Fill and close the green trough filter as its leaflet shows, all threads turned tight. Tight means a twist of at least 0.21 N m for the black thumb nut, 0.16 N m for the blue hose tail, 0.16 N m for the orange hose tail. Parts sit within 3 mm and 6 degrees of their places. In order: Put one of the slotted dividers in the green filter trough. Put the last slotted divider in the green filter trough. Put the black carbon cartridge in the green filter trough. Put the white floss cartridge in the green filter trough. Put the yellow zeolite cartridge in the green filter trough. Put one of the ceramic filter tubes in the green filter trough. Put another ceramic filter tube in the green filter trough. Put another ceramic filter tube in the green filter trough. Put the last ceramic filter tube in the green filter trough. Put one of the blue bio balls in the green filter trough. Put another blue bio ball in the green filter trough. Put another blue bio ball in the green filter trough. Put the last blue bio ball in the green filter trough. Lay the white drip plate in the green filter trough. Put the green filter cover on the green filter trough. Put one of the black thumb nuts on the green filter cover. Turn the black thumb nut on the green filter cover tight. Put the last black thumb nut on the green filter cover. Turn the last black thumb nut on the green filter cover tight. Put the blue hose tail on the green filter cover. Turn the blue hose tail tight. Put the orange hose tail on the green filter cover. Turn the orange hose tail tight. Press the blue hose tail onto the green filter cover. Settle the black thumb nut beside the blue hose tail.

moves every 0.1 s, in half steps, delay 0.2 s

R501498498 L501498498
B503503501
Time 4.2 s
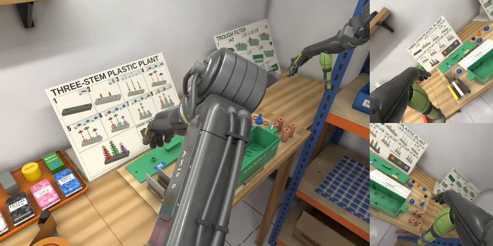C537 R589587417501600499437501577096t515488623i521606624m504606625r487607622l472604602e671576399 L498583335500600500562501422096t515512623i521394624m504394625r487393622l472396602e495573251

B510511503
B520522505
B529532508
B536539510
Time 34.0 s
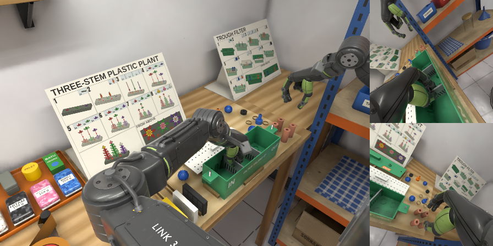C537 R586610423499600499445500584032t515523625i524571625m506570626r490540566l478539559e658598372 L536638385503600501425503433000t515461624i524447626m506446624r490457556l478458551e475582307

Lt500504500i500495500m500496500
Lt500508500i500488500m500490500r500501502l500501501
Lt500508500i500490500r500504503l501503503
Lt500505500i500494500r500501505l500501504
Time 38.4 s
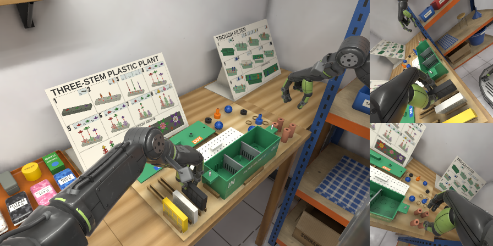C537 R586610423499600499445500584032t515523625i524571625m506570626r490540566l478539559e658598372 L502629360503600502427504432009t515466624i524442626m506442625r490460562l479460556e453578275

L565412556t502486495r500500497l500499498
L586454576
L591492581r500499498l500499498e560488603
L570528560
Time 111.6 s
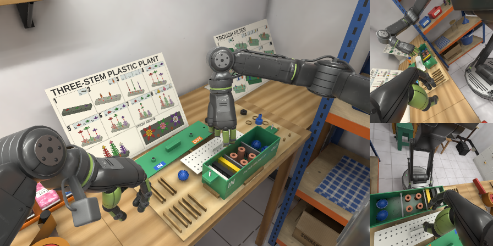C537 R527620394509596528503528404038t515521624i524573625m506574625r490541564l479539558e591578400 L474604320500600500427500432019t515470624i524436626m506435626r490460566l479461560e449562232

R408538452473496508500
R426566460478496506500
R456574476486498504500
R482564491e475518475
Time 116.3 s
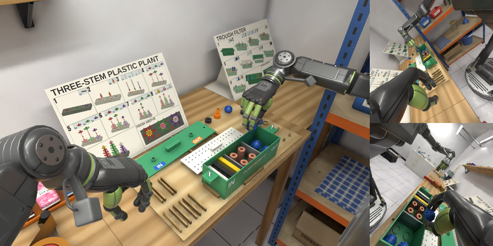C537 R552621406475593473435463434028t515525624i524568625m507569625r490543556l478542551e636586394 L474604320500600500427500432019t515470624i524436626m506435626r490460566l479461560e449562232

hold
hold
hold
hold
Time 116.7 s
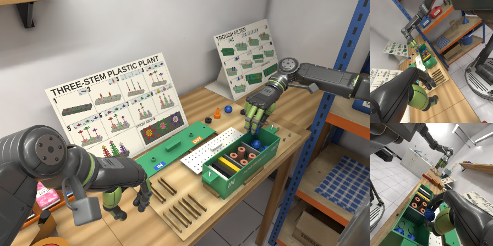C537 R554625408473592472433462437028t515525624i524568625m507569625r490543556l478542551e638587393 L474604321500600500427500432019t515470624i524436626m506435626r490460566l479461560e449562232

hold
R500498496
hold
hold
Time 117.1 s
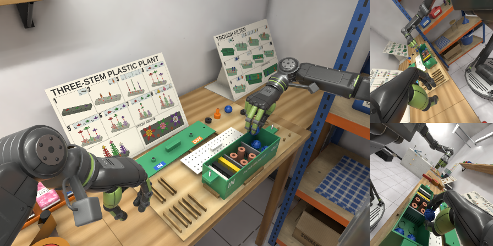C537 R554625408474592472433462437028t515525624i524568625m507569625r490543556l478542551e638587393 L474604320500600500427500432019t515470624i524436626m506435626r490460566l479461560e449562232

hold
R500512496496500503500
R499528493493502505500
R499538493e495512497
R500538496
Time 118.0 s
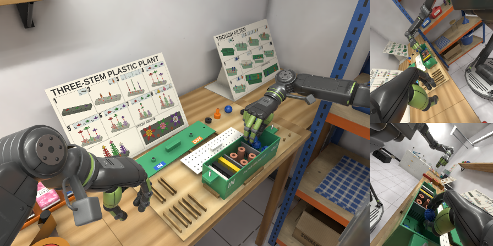C537 R554634406471591469433458439028t515525624i524568625m507569625r490543556l478542551e637590391 L474604321500600500427500432019t515470624i524436626m506435626r490460566l479461560e449562232

hold
hold
Rt501504500i500498500m500498500
R501496498t500499500i500499500m500499500
Rt500498500i500502500m500502500
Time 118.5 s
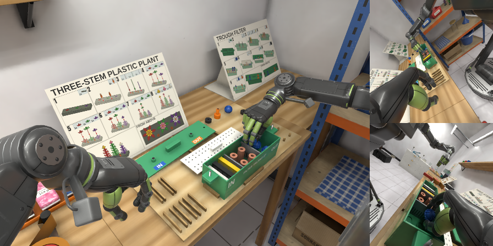C537 R554636406471591469433458439028t515525624i524568625m507569625r490543556l478542551e637591391 L474604320500600500427500432019t515470624i524436626m506435626r490460566l479461560e449562232

Rt500497500i500504500m500504500
hold
Ri500503500r500499501l500499501
Rr500497503
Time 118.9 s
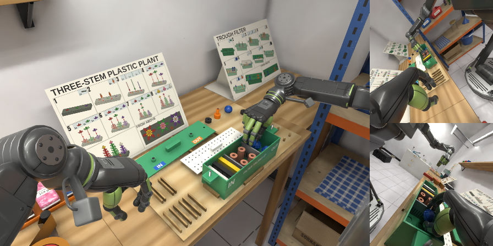C537 R554636406471591470433458439034t515522624i524570625m507571625r490543556l478542551e637591391 L474604320500600500427500432019t515470624i524436626m506435626r490460566l479461560e449562232

Rt500499500i499501500r500498506l501498505
Rl500499503
Ri500501500r500500503l501499506
R501484498i500501500r500500502
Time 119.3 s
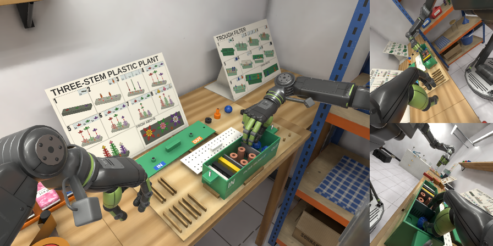C537 R554636406471591470433458439037t515521624i524572625m507573625r490540560l478540554e637591391 L474604320500600500427500432019t515470624i524436626m506435626r490460566l479461560e449562232

R501460498r500500502l501499504
R497440510501506498500r500500502
R490432527505518496500r500500502
R480450555508538489500r500500502
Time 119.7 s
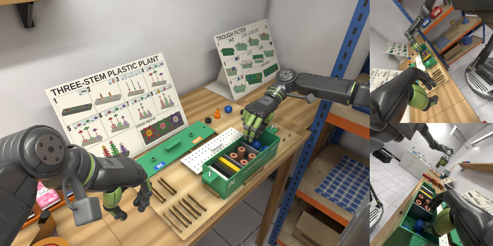C537 R553631407471591470433458439038t515521624i524573625m507573625r490540564l479539559e638589392 L474604321500600500427500432019t515470624i524436626m506435626r490460566l479461560e449562232

R469490583511556483500
R466520605511566479500e482490513
R469532613510568478500e471494516
R476532616508568477500e458498518
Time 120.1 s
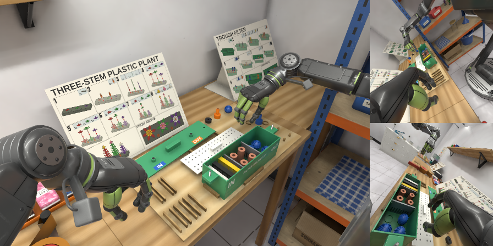C537 R548625421473595484413469461038t515521624i524573625m507573625r490540566l479539559e638585393 L474604320500600500427500432019t515470624i524436626m506435626r490460566l479461560e449562232

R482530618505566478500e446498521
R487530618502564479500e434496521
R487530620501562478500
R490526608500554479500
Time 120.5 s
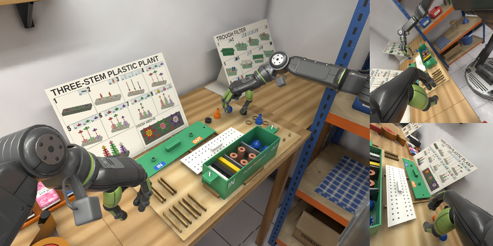C537 R544632447486599498401487506038t515521624i524573625m507573625r490540566l479539559e630584397 L474604321500600500427500432019t515470624i524436626m506435626r490460566l479461560e449562232

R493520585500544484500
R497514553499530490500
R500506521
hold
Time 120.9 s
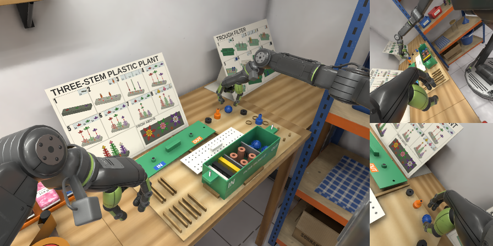C537 R542637468499600498409500541038t515521624i524573625m507573625r490540566l479539559e611582401 L474604321500600500427500432019t515470624i524436626m506435626r490460566l479461560e449562232

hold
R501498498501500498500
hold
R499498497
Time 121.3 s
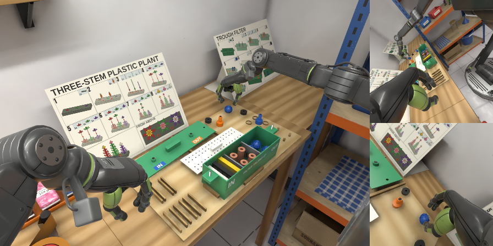C537 R542638470500600498410500544038t515521624i524573625m507573625r490540566l479539559e608582401 L474604320500600500427500432019t515470624i524436626m506435626r490460566l479461560e449562231

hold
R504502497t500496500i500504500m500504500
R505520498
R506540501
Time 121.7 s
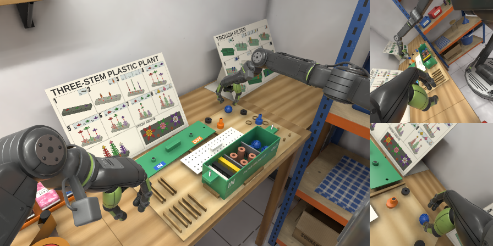C537 R542638470500600498410501544038t515520624i524573625m507573625r490540566l479539559e607582401 L474604320500600500427500432019t515470624i524436626m506435626r490460566l479461560e449562231

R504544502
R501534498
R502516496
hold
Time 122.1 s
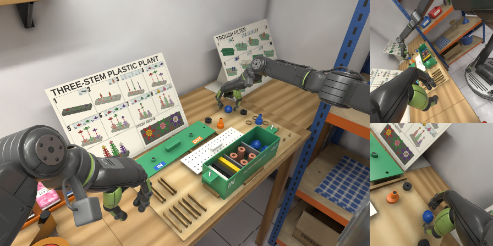C537 R542646471500600498410501544045t515517624i524577625m507577625r490540566l479539559e604585400 L474604320500600500427500432019t515470624i524436626m506435626r490460566l479461560e449562231

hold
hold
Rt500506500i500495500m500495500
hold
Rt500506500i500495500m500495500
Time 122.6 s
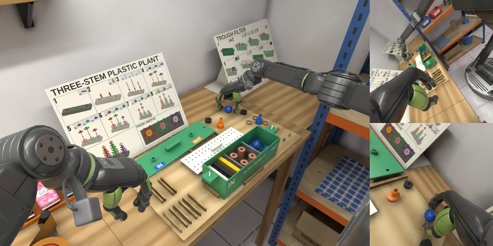C537 R543648471500600498410501544045t515517624i524577625m507577625r490540566l479539559e604586400 L474604320500600500427500432019t515470624i524436626m506435626r490460566l479461560e449562231

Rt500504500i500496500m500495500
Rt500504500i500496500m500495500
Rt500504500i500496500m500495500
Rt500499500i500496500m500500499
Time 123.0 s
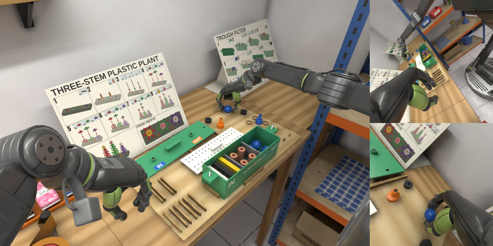C537 R543648471500600498410501544033t515523624i524571625m507571625r490540566l479539559e603586400 L474604320500600500427500432019t515470624i524436626m506435626r490460566l479461560e449562231

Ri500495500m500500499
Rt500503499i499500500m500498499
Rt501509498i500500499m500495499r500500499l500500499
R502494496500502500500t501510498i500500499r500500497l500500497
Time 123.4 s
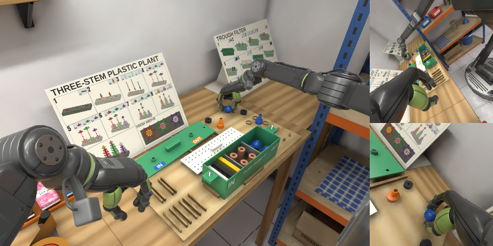C537 R543648471500600498410501544031t515522625i524567625m507569625r490540566l479539559e603586400 L474604320500600500427500432019t515470624i524436626m506435626r490460566l479461560e449562231

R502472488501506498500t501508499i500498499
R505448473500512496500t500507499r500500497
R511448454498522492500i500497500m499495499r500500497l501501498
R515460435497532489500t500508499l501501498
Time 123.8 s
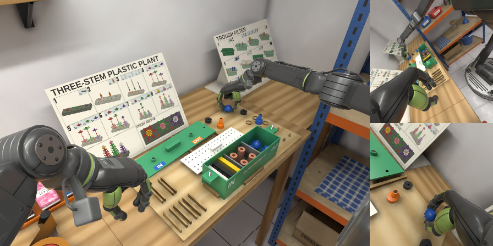C537 R543646470501600499411501546029t515525624i524568625m507569625r490540563l479539557e606585400 L474604321500600500427500432019t515470624i524436626m506435626r490460566l479461560e449562231

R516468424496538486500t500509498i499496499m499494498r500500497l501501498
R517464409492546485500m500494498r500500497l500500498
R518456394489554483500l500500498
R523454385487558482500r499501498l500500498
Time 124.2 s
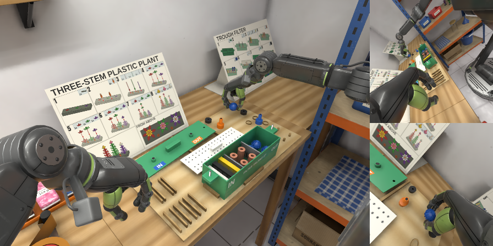C537 R546637458508600496423509563028t515525624i524568625m506569626r490540560l479540555e622580400 L474604320500600500427500432019t515470624i524436626m506435626r490460566l479461560e449562231

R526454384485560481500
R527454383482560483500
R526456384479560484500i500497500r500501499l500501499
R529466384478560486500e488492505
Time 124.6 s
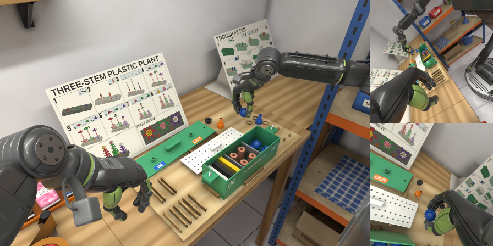C537 R552628434517597483457523587028t515525624i523567625m506568625r490541558l479540552e629576399 L474604320500600500427500432019t515470624i524436626m506435626r490460566l479461560e449562232

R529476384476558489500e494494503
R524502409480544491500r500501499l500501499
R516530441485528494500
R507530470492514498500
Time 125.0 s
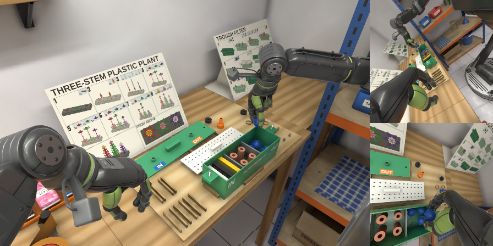C537 R558621409513592463500537593028t515525624i524567625m506568625r490542557l478541551e628575400 L474604320500600500427500432019t515470624i524436626m506435626r490460566l479461560e449562232

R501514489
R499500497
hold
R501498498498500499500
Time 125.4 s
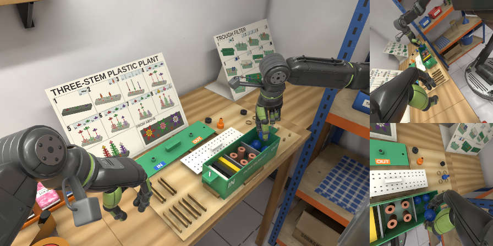C537 R560626401510589456513542590028t515525624i524567625m506568625r490542556l478542551e629577399 L474604320500600500427500432019t515470624i524436626m506435626r490460566l479461560e449562232

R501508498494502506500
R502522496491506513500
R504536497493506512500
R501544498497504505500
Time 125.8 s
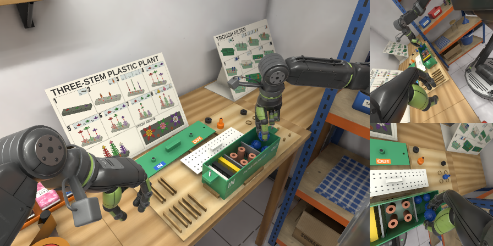C537 R559626401508589454513544589028t515525624i524567625m506568625r490542556l478542551e629577399 L474604320500600500427500432019t515470624i524436626m506435626r490460566l479461560e449562232

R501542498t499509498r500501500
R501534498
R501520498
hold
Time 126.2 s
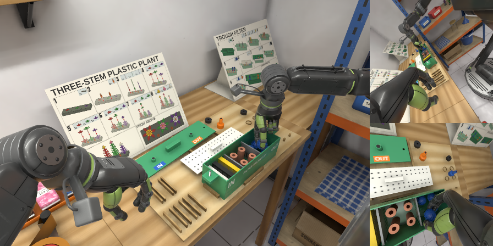C537 R559635400503587451514548587028t515525624i524567625m506568625r490542556l478542551e632580397 L474604320500600500427500432019t515470624i524436626m506435626r490460566l479461560e449562232

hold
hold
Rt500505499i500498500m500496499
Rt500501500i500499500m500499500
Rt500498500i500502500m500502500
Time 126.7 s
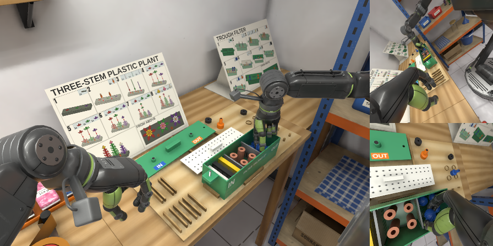C537 R559638400503587451514548587028t514525624i524567625m506568625r490543556l478542551e632581397 L474604320500600500427500432019t515470624i524436626m506435626r490460566l479461560e449562232

Rt500496500i500504500m500504500
Ri500505500m500504500
Rt500497500
hold
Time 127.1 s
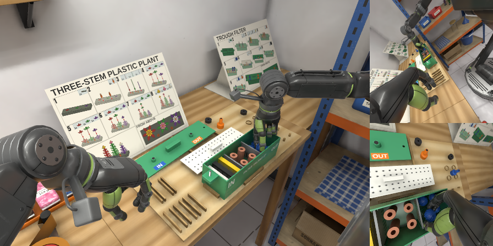C537 R559638400503587451514548587032t514523624i524569626m506571626r490543556l478542551e632581397 L474604320500600500427500432019t515470624i524436626m506435626r490460566l479461560e449562232

Rt500497500
R501496498
Rt501497500
R501488498t501497500
R501466498t501500500r500498503l500499503
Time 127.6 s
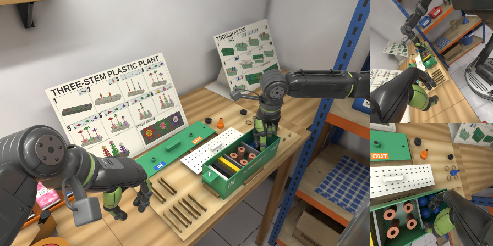C537 R559638400503587451514548587037t514521624i524573626m506573626r490543556l478542551e632581397 L474604320500600500427500432019t515470624i524436626m506435626r490460566l479461560e449562232

R496444500503496499500r500497504
R478430502509484500500r500498506l501497504
R456436506517470502500l501498504
R433464511526452507500r500500503l500500503e447494514
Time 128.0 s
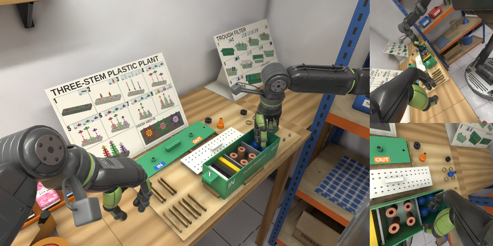C537 R559631401503588452513547587039t515519624i524573626m506573626r490541559l478541553e632579398 L474604320500600500427500432019t515470624i524436626m506435626r490460566l479461560e449562232

R417490514531440510500r500500502l500500503e450500512
R412504516534436514500r500500502e459506508
R414516517532436520500r500500502
R416530516530436525500r500500502l500500502
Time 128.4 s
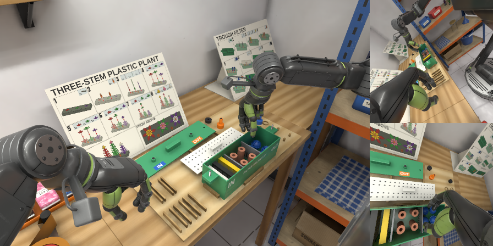C537 R546623404512595470481532593039t515520624i524573626m506573626r490540563l478540557e622577400 L474604320500600500427500432019t515470624i524436626m506435626r490460566l479461560e449562232

R429544514524442522500
R454554509516460517500
R479550505508480511500
R496528500l501500500
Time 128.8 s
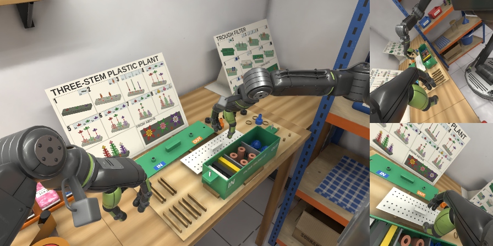C537 R528630408505600495438507578038t515520624i524573626m506573626r490540565l478539559e618581400 L474604320500600500427500432019t515470624i524436626m506435626r490460566l479461560e449562232

R501508498
hold
hold
hold
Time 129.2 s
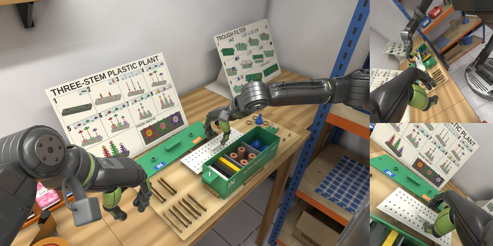C537 R524636409501600499431502573038t515520624i524573626m506573626r490540566l479539560e619585399 L474604320500600500427500432019t515470624i524436626m506435626r490460566l479461560e449562232

hold
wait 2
R503520504t500505501i500495500m500495500
R502540508
R503544506t500505500
